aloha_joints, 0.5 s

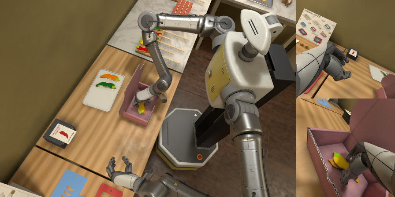R joints 87 25 -124 125 18 -73 135, 470 26 18, 1 1 -100, 97 22 2, 23, tips 15 23 122, 17 79 123, 7 47 80, -11 43 71. L joints 11 97 -41 118 55 3 92, 571 406 209, 21 -79 -58, -97 -26 0, 30, tips 15 -27 134, 25 -74 136, 6 -73 135, -11 -75 131. Torso joints 739. Base. Camera 533 596 1145, -8 -48 -87, -99 -3 11
[0.197, 1.696, -0.719, 2.066, 0.967, 0.053, 1.612, 0.29, 0.015, -0.027, 0.134, 0.025, -0.074, 0.136, 0.006, -0.073, 0.135, -0.011, -0.075, 0.131, 1.517, 0.440, -2.173, 2.180, 0.321, -1.278, 2.353, 0.23, 0.015, 0.023, 0.122, 0.017, 0.079, 0.123, 0.007, 0.047, 0.080, -0.011, 0.043, 0.071, 0.739, 0.000, 0.000, 0.000]

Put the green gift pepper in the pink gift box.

[0.194, 1.696, -0.717, 2.066, 0.965, 0.055, 1.614, 0.29, 0.015, -0.028, 0.134, 0.025, -0.073, 0.135, 0.006, -0.073, 0.135, -0.011, -0.074, 0.131, 1.622, 0.490, -2.123, 2.284, 0.413, -1.291, 2.333, 0.23, 0.015, 0.022, 0.122, 0.017, 0.080, 0.123, 0.007, 0.047, 0.079, -0.011, 0.043, 0.071, 0.739, 0.000, 0.000, 0.000]
